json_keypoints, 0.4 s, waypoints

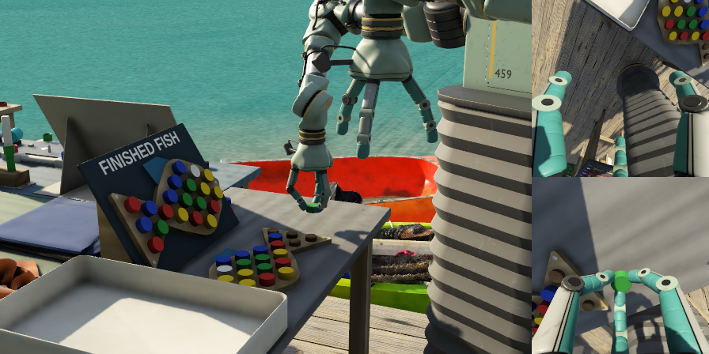R 216 -453 54, 0 0 -100, -86 51 0, 23, tips 0 -17 146, 16 11 146, -19 10 145. L 453 -7 340, 0 0 -100, 0 -100 0, 142, tips 0 82 147, 71 -41 147, -71 -41 147. Base. Camera 1198 739 601, -56 -78 -30, -81 58 -1
{"right": {"points": [216.6, -452.8, 173.9, 235.0, -463.9, 53.9, 198.0, -441.9, 53.9], "thumb": [0.0, -17.5, 145.7], "index": [16.4, 10.6, 145.5], "middle": [-19.0, 10.2, 145.3]}, "left": {"points": [453.6, -7.6, 459.6, 453.4, -88.3, 339.4, 453.3, 73.8, 339.8], "thumb": [0.0, 82.0, 146.6], "index": [71.1, -41.0, 146.5], "middle": [-71.1, -41.1, 146.5]}, "base": [0.0, 0.0, 0.000]}

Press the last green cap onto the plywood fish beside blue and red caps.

{"right": {"points": [310.2, -383.7, 173.6, 322.8, -391.1, 53.6, 298.0, -376.6, 53.6], "thumb": [0.0, 4.6, 133.3], "index": [-10.2, -6.3, 126.7], "middle": [9.4, -5.1, 127.0]}, "left": {"points": [452.5, -7.1, 460.1, 452.4, -88.1, 340.0, 452.3, 74.0, 340.2]}}
